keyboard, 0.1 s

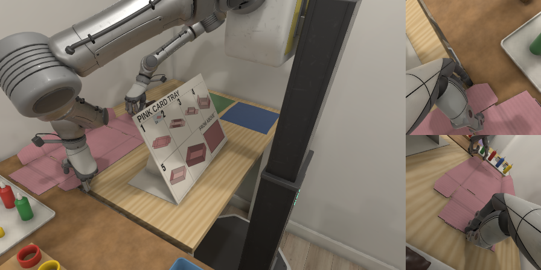R -252 611 1088, 0 100 0, -49 0 -87, 0, tips 17 44 133, 25 54 136, 7 54 135, -11 55 131. L -367 619 644, -46 85 27, -73 -53 42, 42, tips 12 -11 131, 16 -91 132, 7 -47 80, -11 -44 71. Base. Camera 630, 4 54 84, 100 -7 0

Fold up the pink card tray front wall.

L> a3 w2 x1
